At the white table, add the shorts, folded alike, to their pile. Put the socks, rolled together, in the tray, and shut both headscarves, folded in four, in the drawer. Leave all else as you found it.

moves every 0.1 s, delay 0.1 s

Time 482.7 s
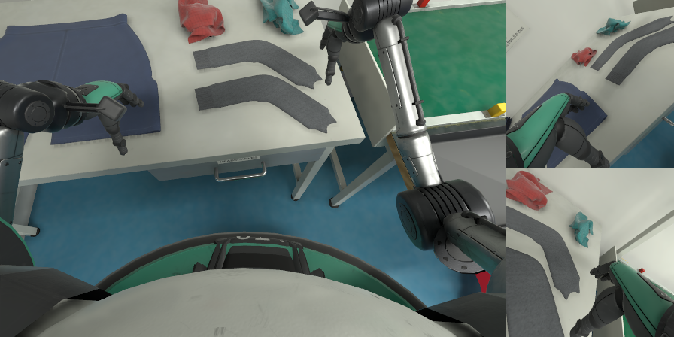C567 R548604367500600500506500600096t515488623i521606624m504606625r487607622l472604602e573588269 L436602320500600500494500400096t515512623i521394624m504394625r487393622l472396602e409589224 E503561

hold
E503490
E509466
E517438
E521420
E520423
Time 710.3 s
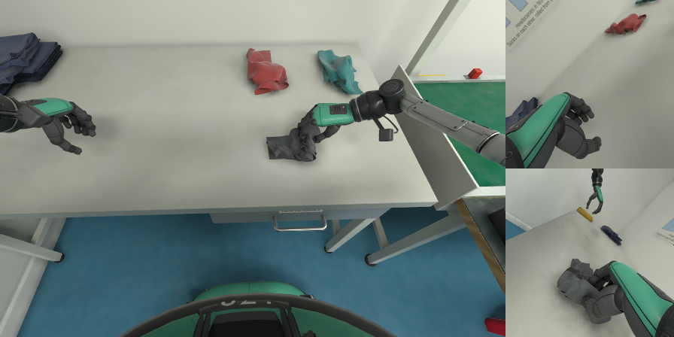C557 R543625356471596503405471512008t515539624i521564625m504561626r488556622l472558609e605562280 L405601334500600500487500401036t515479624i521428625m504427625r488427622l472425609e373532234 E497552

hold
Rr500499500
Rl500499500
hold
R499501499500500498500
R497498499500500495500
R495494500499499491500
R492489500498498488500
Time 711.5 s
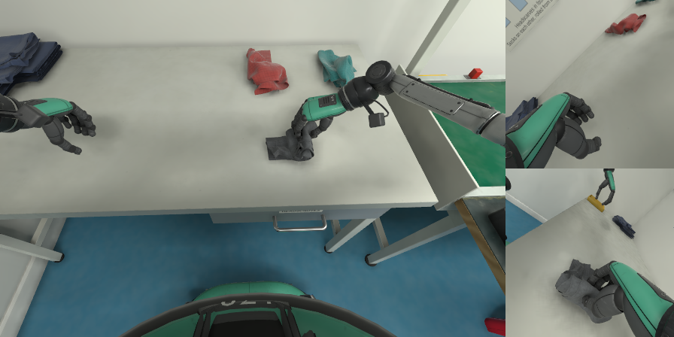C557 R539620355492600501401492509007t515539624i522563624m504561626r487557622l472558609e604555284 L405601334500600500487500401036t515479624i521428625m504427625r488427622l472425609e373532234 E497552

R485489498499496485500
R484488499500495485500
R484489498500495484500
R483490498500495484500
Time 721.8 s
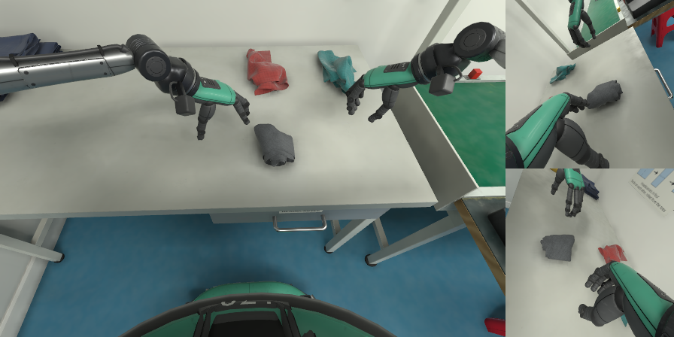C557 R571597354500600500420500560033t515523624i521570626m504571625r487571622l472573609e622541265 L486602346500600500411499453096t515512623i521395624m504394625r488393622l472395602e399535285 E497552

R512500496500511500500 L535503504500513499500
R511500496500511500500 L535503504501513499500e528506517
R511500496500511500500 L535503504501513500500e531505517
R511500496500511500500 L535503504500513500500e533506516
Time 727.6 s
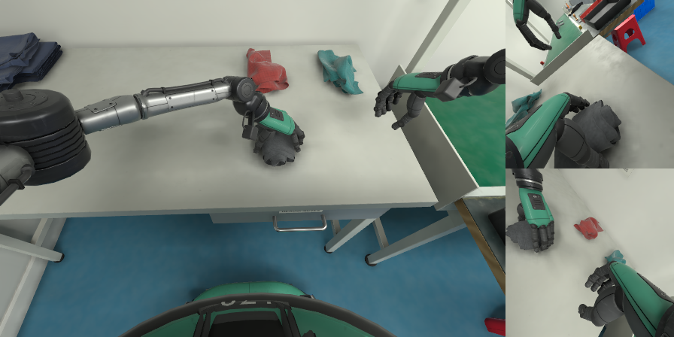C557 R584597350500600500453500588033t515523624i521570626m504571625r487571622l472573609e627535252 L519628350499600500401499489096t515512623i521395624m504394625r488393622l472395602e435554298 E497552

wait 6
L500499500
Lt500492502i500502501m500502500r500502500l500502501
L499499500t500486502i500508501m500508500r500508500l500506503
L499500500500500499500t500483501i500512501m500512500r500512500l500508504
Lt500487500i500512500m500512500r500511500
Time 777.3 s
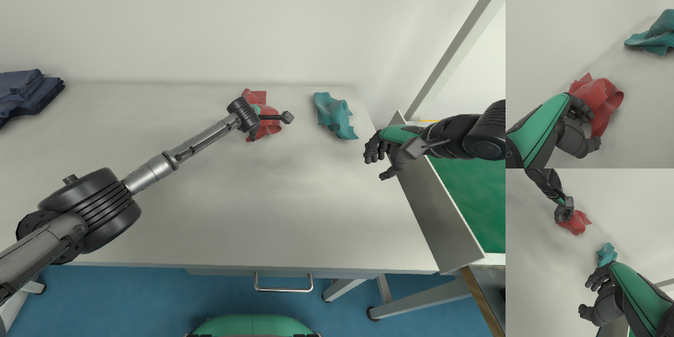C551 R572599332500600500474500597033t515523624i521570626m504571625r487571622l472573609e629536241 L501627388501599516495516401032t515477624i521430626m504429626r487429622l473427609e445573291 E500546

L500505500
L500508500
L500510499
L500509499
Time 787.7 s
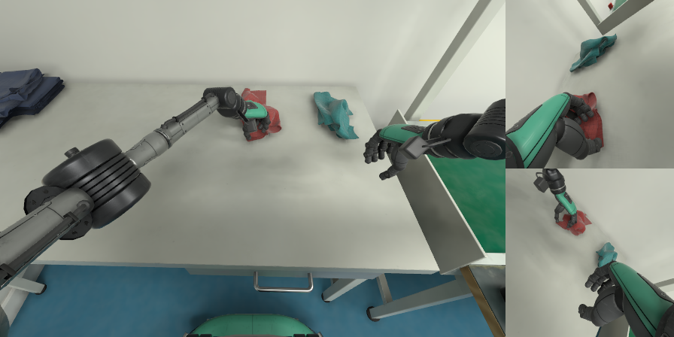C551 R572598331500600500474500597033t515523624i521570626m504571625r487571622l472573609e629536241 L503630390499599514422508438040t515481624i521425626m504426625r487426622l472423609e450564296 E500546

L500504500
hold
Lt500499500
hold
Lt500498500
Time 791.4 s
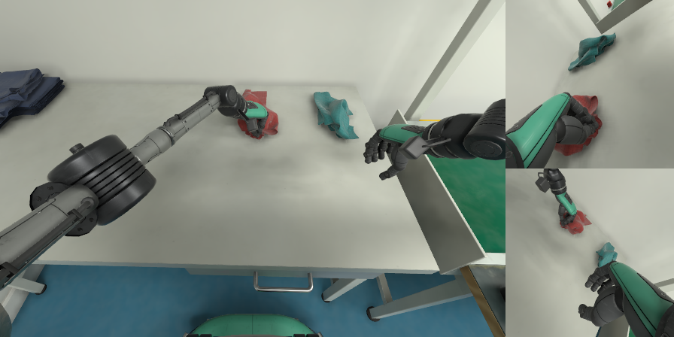C551 R572598331500600500474500597033t515523624i521570626m504571625r487571622l472573609e629536241 L503629390498599511422505438000t513454623i522452625m503449626r488453622l472451610e451563297 E500546

L493476487499496498500
L492477484499495497500e464503495
L491478483499494497500
L491480483499494497500
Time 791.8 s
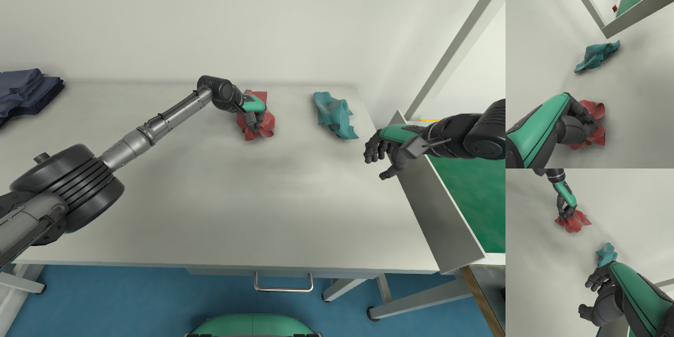C551 R572598331500600500474500597033t515523624i521570626m504571625r487571622l472573609e629536241 L501620385500599511425507435000t513454623i522452625m503449626r488453622l472451610e438566295 E500546

L493483486499495497500
L495487490499497498500
L497493495
hold
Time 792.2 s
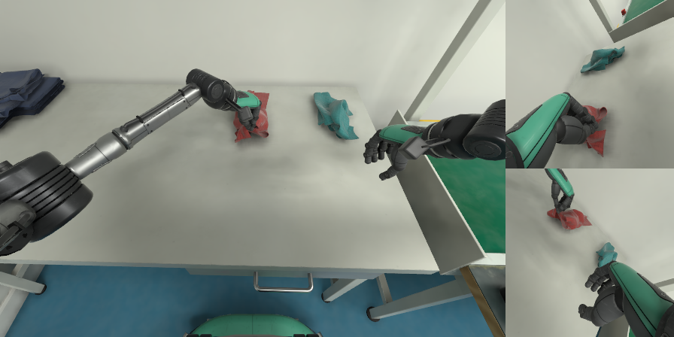C551 R572598332500600500474500597033t515523624i521570626m504571625r487571622l472573609e629536241 L498613380502599511430509430000t513454623i522452625m503449626r488453622l472451610e428566293 E500546

hold
hold
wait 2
L501499500
hold
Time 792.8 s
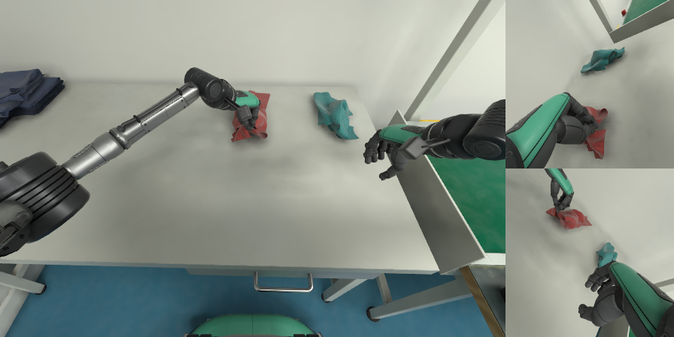C551 R572598332500600500474500597033t515523624i521570626m504571625r487571622l472573609e629536241 L498613379502599510430509429000t513454623i522452625m503449626r488453622l472451610e427566292 E500546

L501499500
hold
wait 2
L498491497501499498500
L495482494502499497500
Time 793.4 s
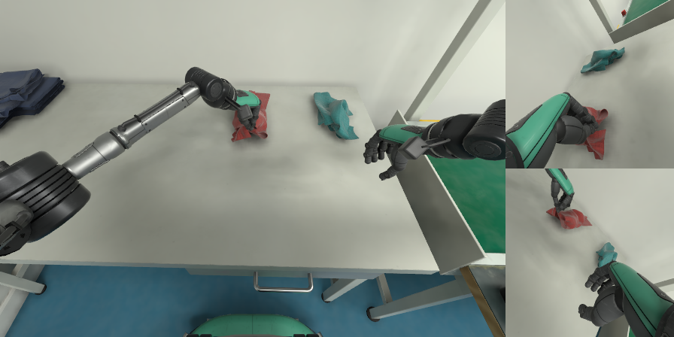C551 R572598332500600500474500597033t515523624i521570626m504571625r487571622l472573609e629536241 L498612379503599510430509429000t513454623i522452625m503449626r488453622l472451610e428566292 E500546

L492469490504498495500
L490462488505498493500
L489457487506497492500
L489457486505497492500
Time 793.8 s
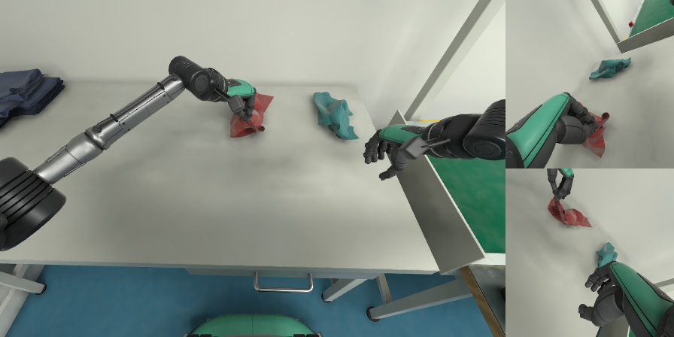C551 R572598332500600500474500597033t515523624i521570626m504571625r487571622l472573609e629536241 L495599376510598516433519428000t514454623i522452625m503449626r488453622l472451610e420566290 E500546

L490457486505497492500
L490457486505498493500
L490457487506498493500e478492490
L490457488507498492500
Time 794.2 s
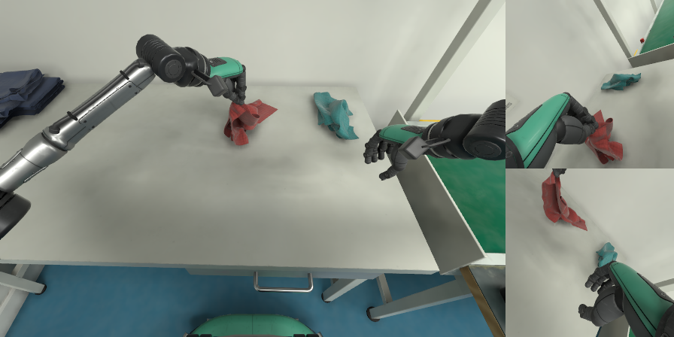C551 R572599332500600500474500597033t515523624i521570626m504571625r487571622l472573609e629536241 L491582371519595524438531428000t514454623i522452625m503449626r488453622l472451610e410565285 E500546

L490456489509498492500
L491456490509498492500
L491456491510497493500
L492456491510497492500
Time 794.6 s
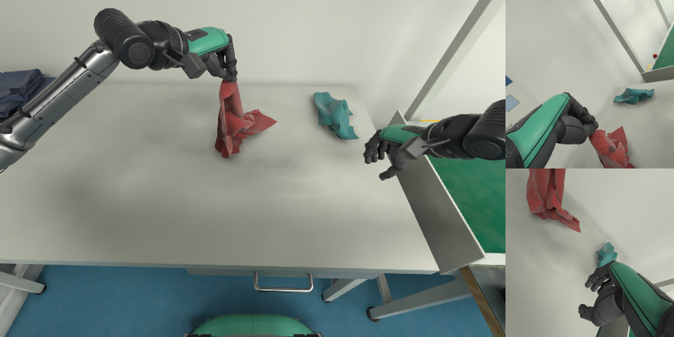C551 R572598332500600500474500597033t515523624i521570626m504571625r487571622l472573609e629536241 L488564367528589536445546431000t514454623i522452625m503449626r488453622l472451610e403563281 E500546

L492456491510498492500
L492456491509498492500
L492457491510498493500
L492458491510497493500
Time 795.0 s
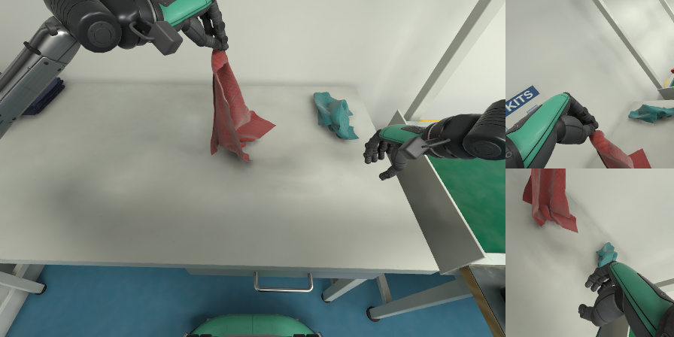C551 R572598332500600500474500597033t515523624i521570626m504571625r487571622l472573609e629536241 L485546364536580549453561436000t514454623i522452625m503449626r488453622l472451610e398561278 E500546

L493465493508498494500
L495474494506499495500
L497486497
hold
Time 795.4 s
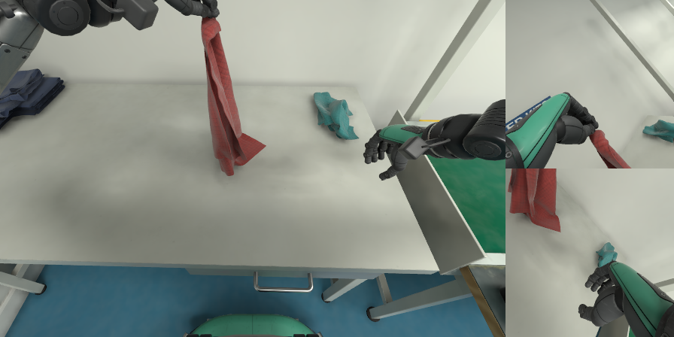C551 R572598332500600500474500597033t515523624i521570626m504571625r487571622l472573609e629536241 L483533361540571558459570442000t514454623i522452625m503449626r488453622l472451610e396560276 E500546

hold
hold
hold
hold
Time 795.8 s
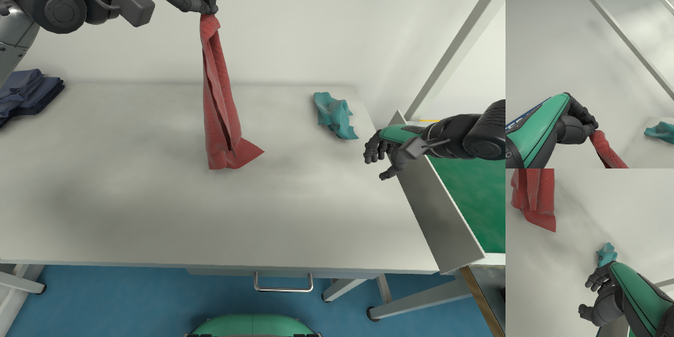C551 R572598331500600500474500597033t515523624i521570626m504571625r487571622l472573609e629536241 L483533361540571558459571442000t514454623i522452625m503449626r488453622l472451610e396560276 E500546

hold
hold
hold
hold
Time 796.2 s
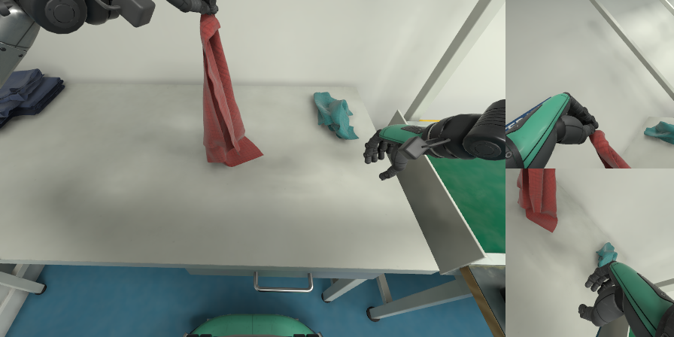C551 R572598332500600500474500597033t515523624i521570626m504571625r487571622l472573609e629536241 L483533361540571558459571442000t514454623i522452625m503449626r488453622l472451610e396560276 E500546

hold
hold
hold
hold
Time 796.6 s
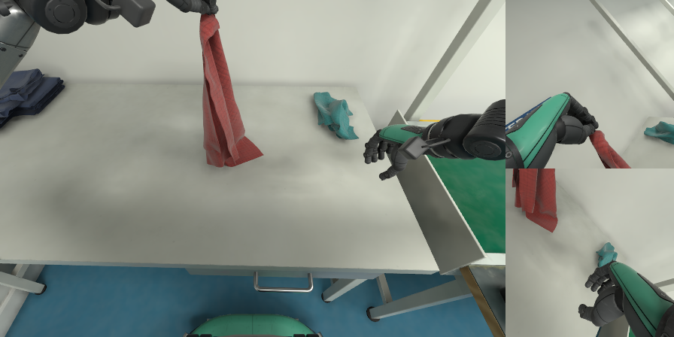C551 R572598332500600500474500597033t515523624i521570626m504571625r487571622l472573609e629536241 L483533361540571558459571442000t514454623i522452625m503449626r488453622l472451610e396560276 E500546

hold
hold
hold
hold
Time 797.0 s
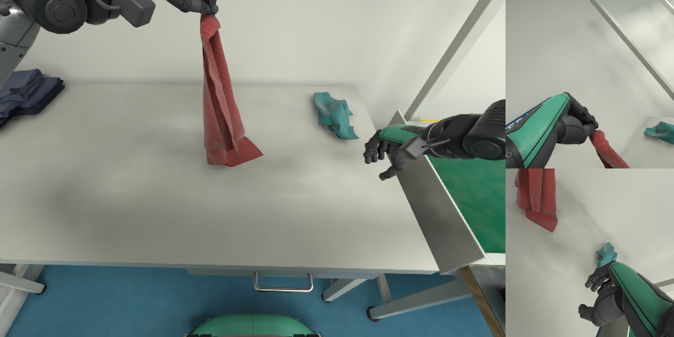C551 R572598332500600500474500597033t515523624i521570626m504571625r487571622l472573609e629536241 L483533361540571558459571442000t514454623i522452625m503449626r488453622l472451610e396560276 E500546

hold
hold
hold
hold
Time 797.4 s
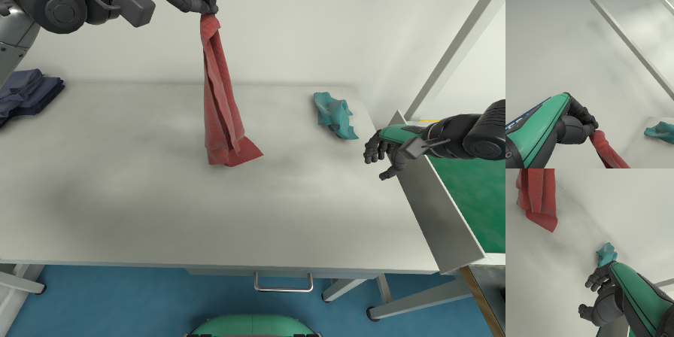C551 R572598332500600500474500597033t515523624i521570626m504571625r487571622l472573609e629536241 L483533361540571558459571442000t514454623i522452625m503449626r488453622l472451610e396560276 E500546

hold
hold
hold
hold
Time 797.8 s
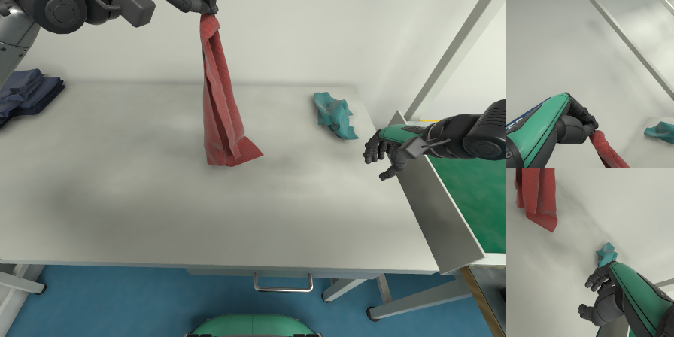C551 R572598332500600500474500597033t515523624i521570626m504571625r487571622l472573609e629536241 L483533361540571558459571442000t514454623i522452625m503449626r488453622l472451610e396560276 E500546

hold
hold
hold
hold
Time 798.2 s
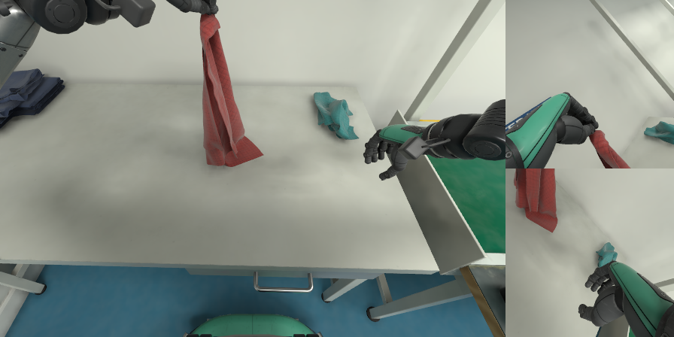C551 R572598332500600500474500597033t515523624i521570626m504571625r487571622l472573609e629536241 L483533361540571558459571442000t514454623i522452625m503449626r488453622l472451610e396560276 E500546

hold
hold
hold
hold
